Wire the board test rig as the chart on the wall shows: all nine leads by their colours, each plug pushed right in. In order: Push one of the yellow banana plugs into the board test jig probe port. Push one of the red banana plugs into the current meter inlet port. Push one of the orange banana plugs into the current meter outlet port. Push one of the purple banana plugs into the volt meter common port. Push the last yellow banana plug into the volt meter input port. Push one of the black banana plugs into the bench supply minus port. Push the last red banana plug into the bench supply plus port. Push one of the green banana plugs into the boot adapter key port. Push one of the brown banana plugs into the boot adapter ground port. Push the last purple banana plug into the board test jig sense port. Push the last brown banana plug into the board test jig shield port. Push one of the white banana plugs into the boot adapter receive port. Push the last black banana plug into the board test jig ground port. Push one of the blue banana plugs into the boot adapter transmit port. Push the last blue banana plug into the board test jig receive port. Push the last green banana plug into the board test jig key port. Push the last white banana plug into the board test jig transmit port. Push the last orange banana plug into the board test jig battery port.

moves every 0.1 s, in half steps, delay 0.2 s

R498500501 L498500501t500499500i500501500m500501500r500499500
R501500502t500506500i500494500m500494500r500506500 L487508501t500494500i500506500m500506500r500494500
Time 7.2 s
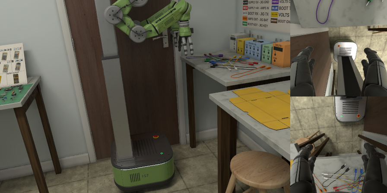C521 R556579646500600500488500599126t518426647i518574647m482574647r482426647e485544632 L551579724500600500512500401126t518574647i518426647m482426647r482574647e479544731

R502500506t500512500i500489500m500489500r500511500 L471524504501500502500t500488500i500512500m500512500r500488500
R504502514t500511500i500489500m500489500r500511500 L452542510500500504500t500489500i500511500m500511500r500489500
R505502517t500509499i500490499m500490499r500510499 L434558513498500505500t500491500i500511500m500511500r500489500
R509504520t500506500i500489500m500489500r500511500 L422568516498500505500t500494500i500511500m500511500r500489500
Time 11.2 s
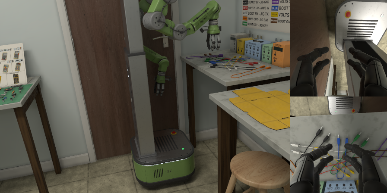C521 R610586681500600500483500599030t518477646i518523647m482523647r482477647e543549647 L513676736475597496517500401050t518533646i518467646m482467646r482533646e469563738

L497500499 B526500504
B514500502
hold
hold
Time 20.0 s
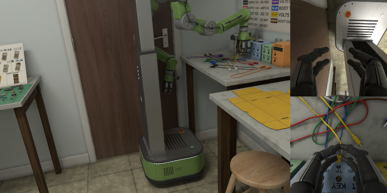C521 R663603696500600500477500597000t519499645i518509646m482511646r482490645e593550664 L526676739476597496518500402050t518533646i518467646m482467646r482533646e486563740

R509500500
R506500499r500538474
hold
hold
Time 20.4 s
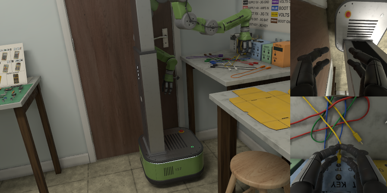C521 R665604696500600500477500597000t519499645i518509646m482512646r482490645e595550665 L526676739476597496518500402050t518533646i518467646m482467646r482533646e486563740

hold
R511498500
R518500501
R525498502
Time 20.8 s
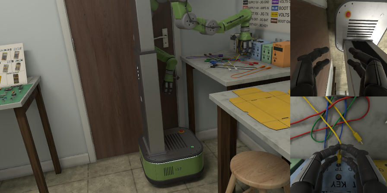C521 R665604696500600500477500597000t519499645i518509646m482512646r482490645e595550665 L526676739476597496518500402050t518533646i518467646m482467646r482533646e486563740

R529498502
R532498504
R530498504
R529496502
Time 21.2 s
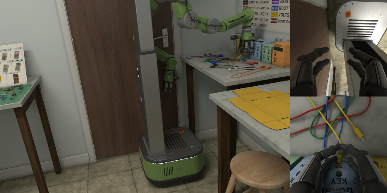C521 R668604697499600500477500597000t519499645i518509646m482511646r482490645e599548666 L526676739476597496518500402050t518533646i518467646m482467646r482533646e486563740

hold
R518496501
R508496499
R506496499
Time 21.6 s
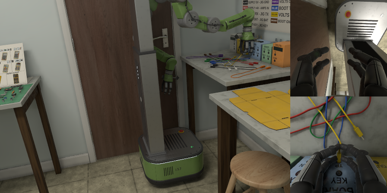C521 R669604697499600500477500597000t519500645i518509646m482511646r482490645e601547666 L526676739476597496518500402050t518533646i518467646m482467646r482533646e486563740

hold
R509496500
hold
Ri500461473
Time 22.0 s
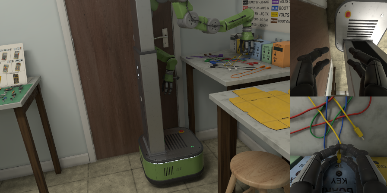C521 R668604697499600500477500597000t519499645i518509646m482511646r482490645e599548666 L526676739476597496518500402050t518533646i518467646m482467646r482533646e486563740

R507496501t500518487i500469480m500467480r500531481
R504496500t500499496i500489493m500488493r500510494
R503480497t500482501i500509500m500508500r500491501
R500462489500502500500t499479502i500515501m500512501r500487501
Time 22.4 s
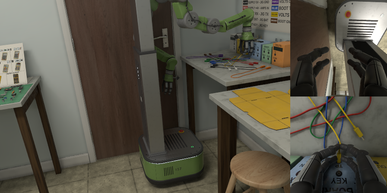C521 R668604697499600500477500597000t519499645i518509646m482511646r482490645e599548666 L526676739476597496518500402050t518533646i518467646m482467646r482533646e486563740

R490458461500528500500t499480502i500517502m500513501r500486501
R476474430500558500500t500492501i500509501m500507501r500492501
R468488407500576500500t500499500i500502500r500498500
R467496399500582500500i500499500
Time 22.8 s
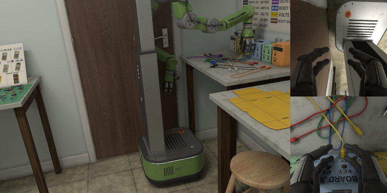C521 R667598692500600500490500600032t518476646i518523646m482523646r482477646e598547664 L527676739476597495518500402050t518533646i518467646m482467646r482533646e486563740

R469500398499586503500m500499500r500501500
R470502400499586503500t500501500
R471504404499584503500
R471508408498584501500
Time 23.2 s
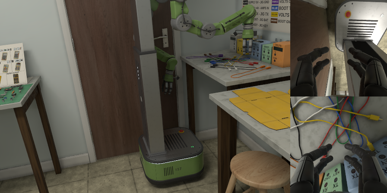C521 R661597671500600501548499588031t518476646i518523646m482523646r482476646e589553654 L526676739476597496518500402050t518533646i518467646m482467646r482533646e486563740

R479516431498570501500
R486526463498550501500
R494522487498526501500
R498510496498510501500
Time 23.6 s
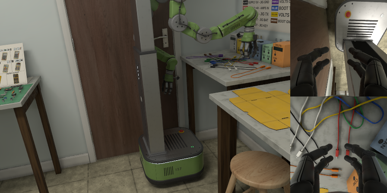C521 R656600654500600501586499550030t518477646i518523646m482523646r482477647e583558648 L526676739476597496518500402050t518533646i518467646m482467646r482533646e486563740

hold
hold
R502524499t500501500i500499500m500499500r500501500
R504548500500502500500t500505500i500496500m500495500r500505500
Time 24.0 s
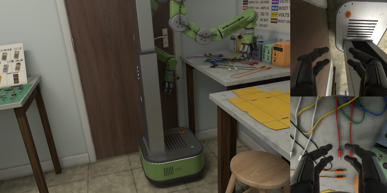C521 R656602653500600500590500543030t518477646i518523646m482523646r482477647e582560647 L526676739476597496518500402050t518533646i518467646m482467646r482533646e486563740

R504544498i500496500
R502524499t500505500i500496500m500495500r500505500
R497510499t500505500i500496500m500495500r500505500
R498504501502500499500t500505500i500496500m500495500r500505500
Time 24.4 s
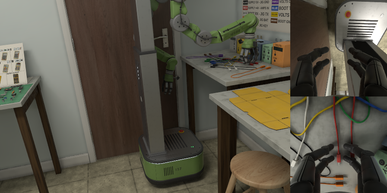C521 R657610653499600500591501542022t518482646i518520646m482519646r482481647e582563647 L526676739476597496518500402050t518533646i518467646m482467646r482533646e486563740

Rt500505500i500496500m500495500r500505500
R497506499t500505500i500496500m500495500r500505500
Rt500505500i500496500m500495500r500505500
Rt500505500i500496500m500495500r500505500
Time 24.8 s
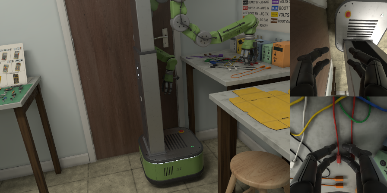C521 R657610653500600500591500542011t518488646i518515646m482514646r482486646e582563647 L526676739476597496518500402050t518533646i518467646m482467646r482533646e486563740

Rt500505500i500496500m500501500r500499500
Rt500505500i500496500m500501500r500499500
Rt500505500i500496500
Rt500505500i500495500
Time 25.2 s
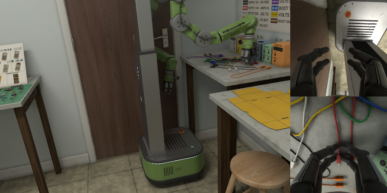C521 R657610653500600500591500542002t518493647i518511646m482512647r482487647e582563647 L526676739476597496518500402050t518533646i518467646m482467646r482533646e486563740

Rt500505500i500494500
Rt500505499i500493499
Ri500492499
Ri500495498m500498499r500502499
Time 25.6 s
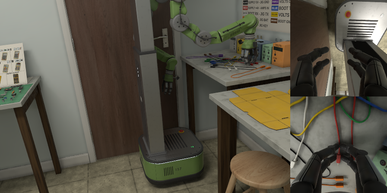C521 R657610653500600501591500542000t518495648i518510648m482513647r482486647e582563647 L526676739476597496518500402050t518533646i518467646m482467646r482533646e486563740

Rt500516492i500480490m500482492r500517493
Rt500526484i500466478m500468482r500532482
Rt500532478i500457468m500460473r500540474
hold
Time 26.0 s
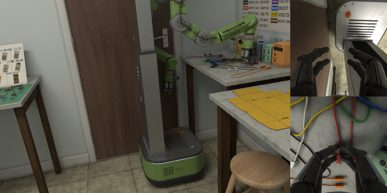C521 R657610653500600501591500542000t518497647i518508647m482511646r482488646e582563647 L526676739476597496518500402050t518533646i518467646m482467646r482533646e486563740

Ri500459470m500462474
hold
R497498499498498501500
R497478499498496501500e500484500 Le500502500
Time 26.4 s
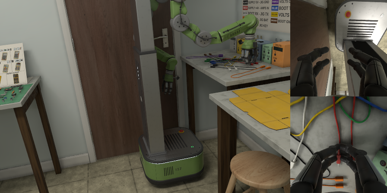C521 R657610653500600501591500542000t518499647i518507647m482511646r482489645e582563647 L526676739476597496518500402050t518533646i518467646m482467646r482533646e486563740

R498454510500486500500r500538474
R495436535500470500500
R490442563500458500500
R484464590500452500500
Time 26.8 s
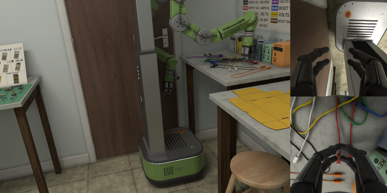C521 R657604655500600500587500549000t518499647i518508647m482511646r482489645e582560647 L526676739476597496518500402050t518533646i518467646m482467646r482533646e485563740

R483486607500452500500
R484498614500452500500
R484500614501452502500
R483500612501452502500
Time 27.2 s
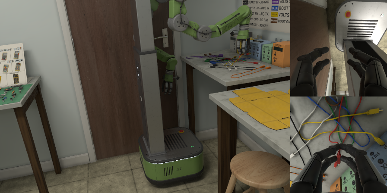C521 R654597671500600500569500573000t518499647i518508647m482511646r482489645e583556653 L526676739476597496518500402050t518533646i518467646m482467646r482533646e485563740

R483498612502452499500
R481498613502452499500
R482498615502452499500
R484498614502452499500
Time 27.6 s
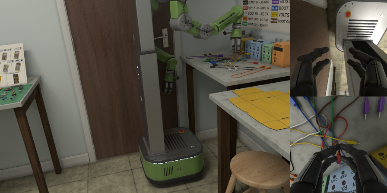C521 R651598698500600499535501594000t518499647i518508647m482511646r482489645e585554662 L526676739476597496518500402050t518533646i518467646m482467646r482533646e485563740

R490500611504452500500
R500508605504452500500e524472559
R513514590502456499500e528466555
R526518561502470499500
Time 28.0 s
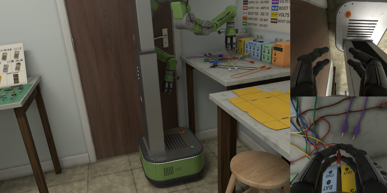C521 R648598722499600499500501600000t518499647i518508647m482510646r482489645e589551674 L526676739476597496518500402050t518533646i518467646m482467646r482533646e485563740

R529516531504486498500
R519508509
hold
hold
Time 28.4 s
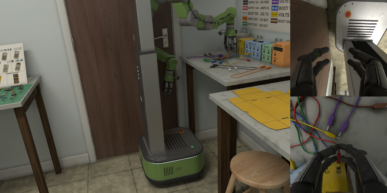C521 R653602734499600499481501598000t518499647i518508647m482510646r482489645e595544684 L526676739476597496518500402050t518533646i518467646m482467646r482533646e485563740

hold
hold
R499500498
R501500497500498500500
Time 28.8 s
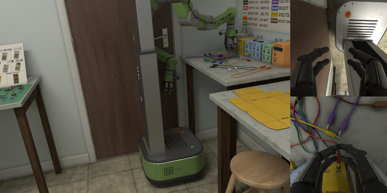C521 R653602734500600500482500598000t518499647i518508647m482510646r482489645e595544684 L526676739476597496518500402050t518533646i518467646m482467646r482533646e485563740

hold
hold
hold
hold
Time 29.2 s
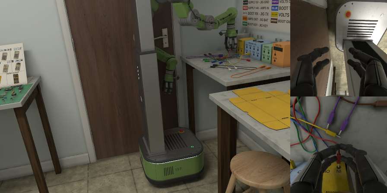C521 R653602734500600500481500598000t518499647i518508647m482510646r482489645e595544684 L526676739476597496518500402050t518533646i518467646m482467646r482533646e485563740

R501506497500498500500
R506514498500494500500
R511512500
R512506502
R511504500
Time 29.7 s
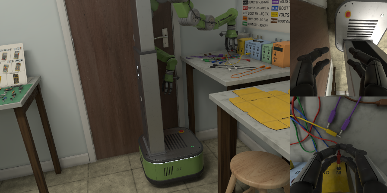C521 R654604734499600500478500598000t518499647i518508647m482510646r482489645e596544684 L526676739476597496518500402050t518533646i518467646m482467646r482533646e485563740

R511502500
R511498500
R511496500501498497500
R506498499
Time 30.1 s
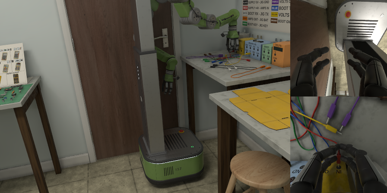C521 R657605734499600500478500598000t518499647i518508647m482511646r482489645e598543685 L526676739476597496518500402050t518533646i518467646m482467646r482533646e485563740

hold
hold
hold
R511496500
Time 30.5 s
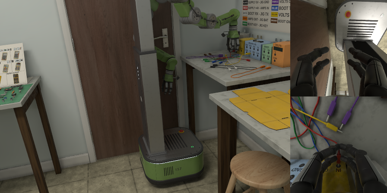C521 R658605735500600500477500597000t518499647i518508647m482511646r482489645e599542685 L526676739476597496518500402050t518533646i518467646m482467646r482533646e485563740

R518494501
R525492502
R527496501
R529496502
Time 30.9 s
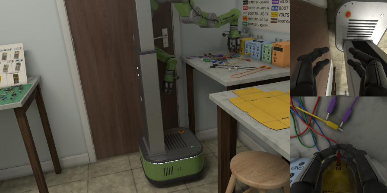C521 R659605735499600500477500597000t518499647i518508647m482511646r482489645e600541686 L526676739476597496518500402050t518533646i518467646m482467646r482533646e485563740

R532496504
hold
Rr500538475
R513498499501500497500
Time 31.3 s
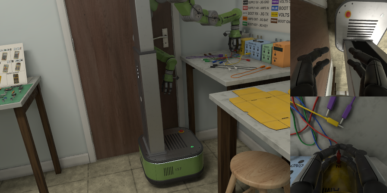C521 R661604735499600500478500597000t518499647i518508647m482510646r482489645e603538687 L526676739476597496518500402050t518533646i518467646m482467646r482533646e485563740

R504498498
R504498498
hold
hold
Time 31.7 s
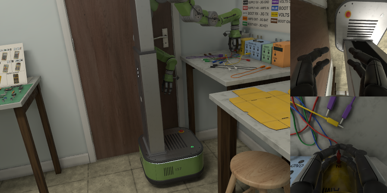C521 R661604735499600500478500597000t518499647i518508647m482510646r482489645e602539687 L526676739476597496518500402050t518533646i518467646m482467646r482533646e485563740

hold
R504498498t500525482i500462473m500465477r500534478
R501494497t500508492i500481488m500482490r500517490
R499476492t500486499i500506498m500504499r500496499
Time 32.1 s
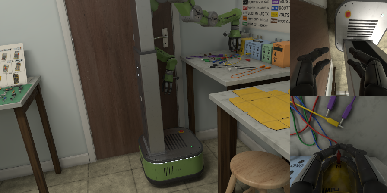C521 R661604735499600500478500597000t518499647i518508647m482511646r482489645e602539687 L526676739476597496518500402050t518533646i518467646m482467646r482533646e485563740

R498458479t500481501i500516500m500512501r500488501
R498458444501498497500t500481502m500512501r500486502
R494478407500494500500t500490501m500510501r500490502
R498492385498492501500m500503500
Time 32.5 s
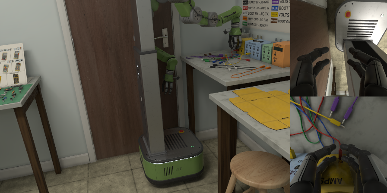C521 R661599732500600500477500597017t518483646i518516646m482517646r482483645e601540685 L527676739476597495518500402050t518533646i518467646m482467646r482533646e485563740

R501498382498494501500
R502502384498494501500
R502502384499492503500
R502502384499492503500
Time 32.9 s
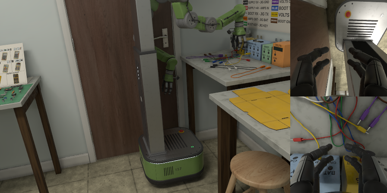C521 R661597709501600501473499596030t518477647i518523646m482523646r482477647e596546672 L526676739476597496518500402050t518533646i518467646m482467646r482533646e485563740

R502502384498494501500
R499502383498494501500e480500450 Le500502500
R499500383498494501500
R499500383498492501500
